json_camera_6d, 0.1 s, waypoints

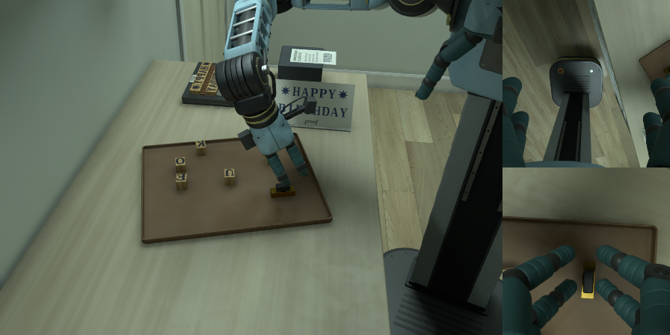R 74 3 920, 40 66 64, 24 60 -77, 18, tips 19 -17 131, 19 17 131, -19 17 131, -19 -17 131. L 283 -88 609, 0 79 61, -88 -29 37, 112, tips 19 66 131, 19 -66 131, -19 -66 131, -19 66 131. Base. Camera 629, 1 -79 -61
{"right": {"position": [0.074, 0.003, 0.920], "rotation": [0.886, -0.455, -0.084, 0.235, 0.599, -0.765], "gripper": 0.018, "thumb": [0.019, -0.017, 0.131], "index": [0.019, 0.017, 0.131], "middle": [-0.019, 0.017, 0.131], "ring": [-0.019, -0.017, 0.131]}, "left": {"position": [0.283, -0.088, 0.609], "rotation": [-0.467, 0.542, -0.698, -0.884, -0.289, 0.366], "gripper": 0.112, "thumb": [0.019, 0.066, 0.131], "index": [0.019, -0.066, 0.131], "middle": [-0.019, -0.066, 0.131], "ring": [-0.019, 0.066, 0.131]}, "base": [0.000, 0.000, 0.000]}

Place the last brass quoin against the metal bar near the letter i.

{"right": {"position": [0.073, 0.017, 0.929], "rotation": [0.886, -0.455, -0.084, 0.235, 0.599, -0.765], "gripper": 0.019, "thumb": [0.019, -0.017, 0.131], "index": [0.019, 0.016, 0.130], "middle": [-0.019, 0.016, 0.131], "ring": [-0.019, -0.018, 0.131]}, "left": {"position": [0.283, -0.088, 0.609], "rotation": [-0.467, 0.542, -0.699, -0.884, -0.290, 0.365], "gripper": 0.112, "thumb": [0.019, 0.066, 0.131], "index": [0.019, -0.066, 0.131], "middle": [-0.019, -0.066, 0.131], "ring": [-0.019, 0.066, 0.131]}, "base": [0.000, -0.001, 0.001]}
